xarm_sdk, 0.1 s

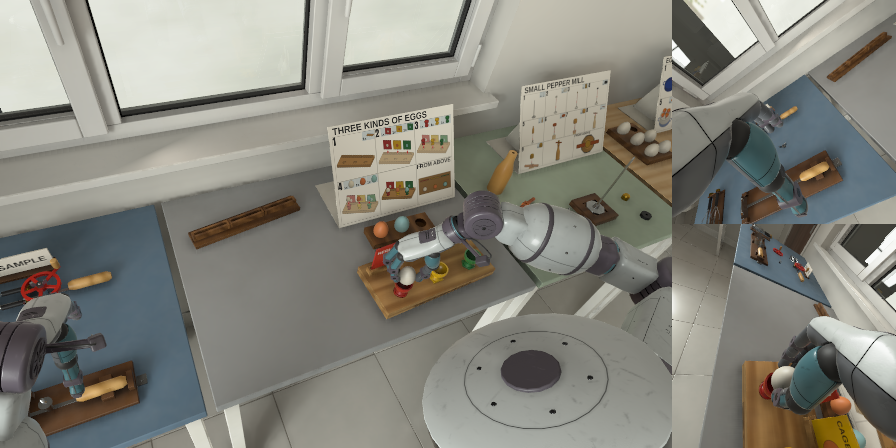R 590 -207 110, 1 0 -100, 46 89 0, 35, tips 21 29 153, 30 84 155, 6 84 154. L 580 507 261, 0 0 -100, -100 0 0, 119, tips 21 14 152, 30 -130 154, 6 -130 154. Base. Camera 110 312 1022, 57 -34 -75, -41 -91 10
right.set_servo_cartesian([590.3, -207.4, 109.8, 179.8, 0.2, 152.5])
right.set_gripper_position(247)
right.move_thumb(21.2, 29.0, 153.1)
right.move_index(29.6, 84.0, 154.7)
right.move_middle(5.8, 83.9, 154.4)
left.set_servo_cartesian([579.6, 507.4, 261.2, -180.0, 0.0, -90.0])
left.set_gripper_position(850)
left.move_thumb(21.4, 13.5, 151.9)
left.move_index(29.9, -129.6, 153.6)
left.move_middle(5.8, -130.1, 154.5)
base.move(0.0, 0.0, 0.0)

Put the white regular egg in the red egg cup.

right.set_servo_cartesian([590.8, -206.5, 104.4, 179.8, 0.2, 152.5])
right.set_gripper_position(141)
right.move_thumb(22.2, 40.4, 151.0)
right.move_index(29.2, 76.1, 152.8)
right.move_middle(6.1, 80.6, 153.4)
left.set_servo_cartesian([579.5, 507.4, 261.2, -180.0, 0.0, -90.0])
base.move(-0.1, -0.1, 0.0)
